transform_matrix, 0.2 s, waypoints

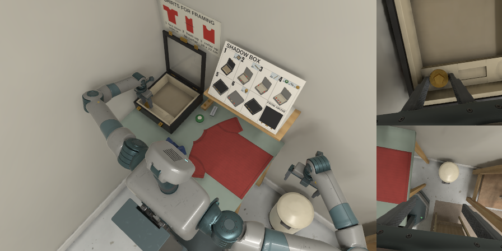R 480 -375 279, 0 0 -100, 1 -100 0, 128. L 468 678 56, 0 0 -100, -2 -100 0, 57. Base. Camera -76 -301 1565, 33 37 -87, 63 -77 -9
right matrix: 1.000 0.013 -0.003 0.480 0.013 -1.000 -0.003 -0.375 -0.003 0.003 -1.000 0.279; gripper: 0.128
left matrix: 1.000 -0.018 -0.001 0.468 -0.018 -1.000 0.000 0.678 -0.001 0.000 -1.000 0.056; gripper: 0.057
base: 0.000 0.000 0.000

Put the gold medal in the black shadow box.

left matrix: 1.000 -0.018 0.001 0.467 -0.018 -1.000 0.001 0.679 0.001 -0.001 -1.000 0.067
